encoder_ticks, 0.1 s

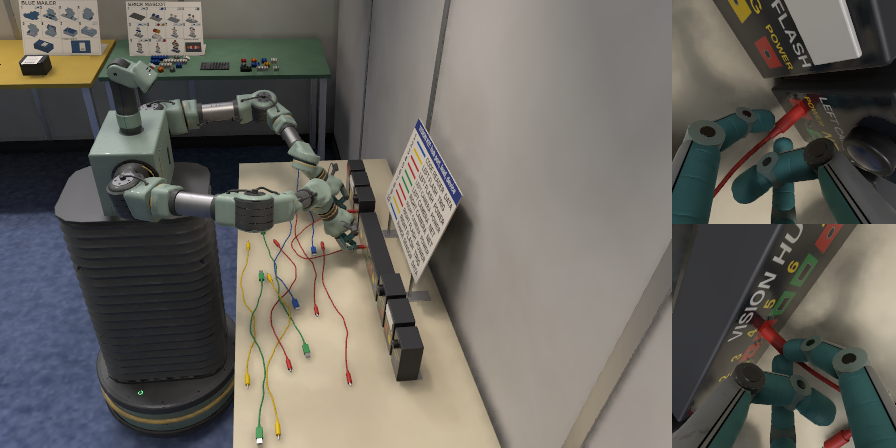R joints 101 30 -116 90 -131 62 53, 670 -170 52, 54 3 -84, -84 -5 -54, 14, tips 0 29 103, 7 4 144, -8 3 145. L joints 95 12 -109 83 -142 76 62, 671 24 52, 59 0 -81, 81 0 59, 26, tips 0 -28 101, 15 -9 146, -15 -9 146. Torso joints 295. Base. Camera 402 -1465 1127, 13 79 -60, 99 -13 4
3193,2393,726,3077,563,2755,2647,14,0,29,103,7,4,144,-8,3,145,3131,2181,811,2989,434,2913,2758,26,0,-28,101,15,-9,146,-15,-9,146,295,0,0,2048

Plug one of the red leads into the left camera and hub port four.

3193,2393,726,3078,563,2755,2647,0,0,28,102,-3,3,139,2,3,140,3131,2181,811,2989,434,2913,2758,24,0,-28,102,14,-8,146,-14,-8,146,295,0,0,2048
